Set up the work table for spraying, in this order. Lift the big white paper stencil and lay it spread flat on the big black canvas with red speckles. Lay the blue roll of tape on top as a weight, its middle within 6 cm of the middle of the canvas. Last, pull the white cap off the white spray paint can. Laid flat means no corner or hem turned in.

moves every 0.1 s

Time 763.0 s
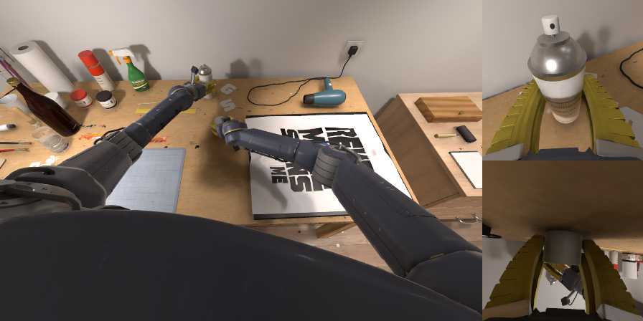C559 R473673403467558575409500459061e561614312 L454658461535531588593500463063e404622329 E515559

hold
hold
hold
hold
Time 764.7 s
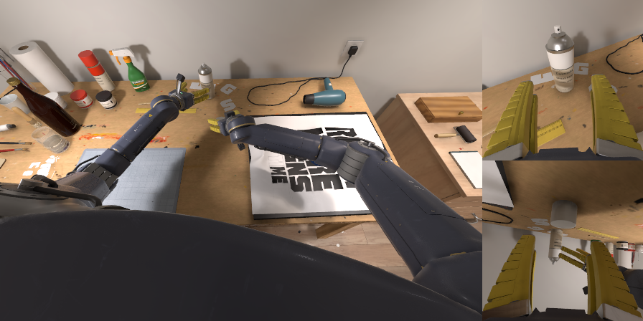C559 R478652391466558574409500459091e577611312 L444651437535531588593500463094e387631307 E515559

L499499497
R500500500
L500500500
hold
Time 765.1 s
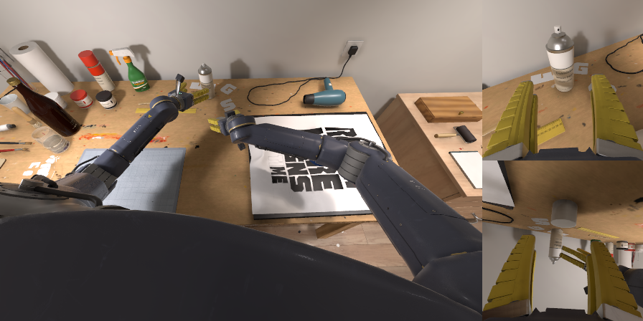C559 R479652391466558574409500459091e577610312 L444650437535531588593500463094e386631306 E515559

hold
hold
hold
hold
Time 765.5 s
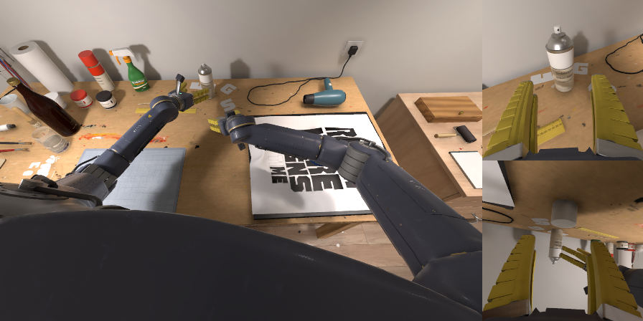C559 R479652391466558574409500459091e577610312 L444650437535531588593500463094e386631306 E515559

hold
hold
hold
hold
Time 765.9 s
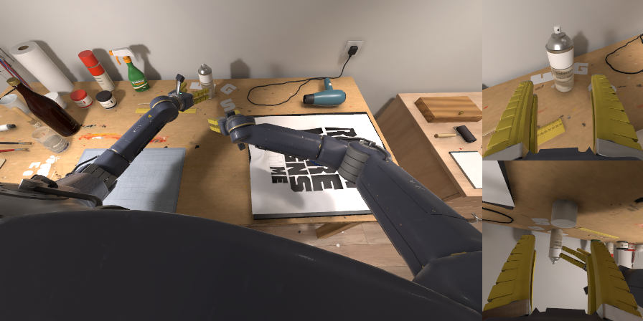C559 R479652391466558574409500459091e577610312 L444650437535531588593500463094e386631306 E515559

done
